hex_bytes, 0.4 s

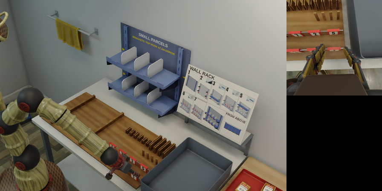R -47 1337 1128, 34 85 40, 74 1 -67, 61. Camera 1425, 0 60 80, 100 -1 0

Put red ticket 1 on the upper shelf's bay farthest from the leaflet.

7F57FB8088047EF7F98A0
